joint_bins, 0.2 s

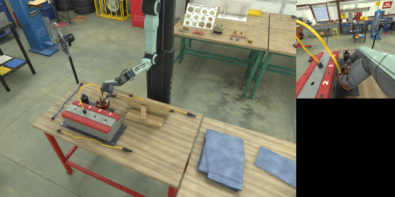R joints 2 -3 108 -47 -80 117, 554 -180 189, 61 -20 -77, -30 -95 1, 15, tips 20 33 148, 21 80 149, 8 53 78, -13 50 70. Torso joints 825. Base. Camera 1439 591 1186, -67 -31 -67, -41 91 -2

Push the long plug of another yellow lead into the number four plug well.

125 131 155 145 103 93 51 128 127 128 128 129 128 128 127 134 128 127 131 128 128 128 128
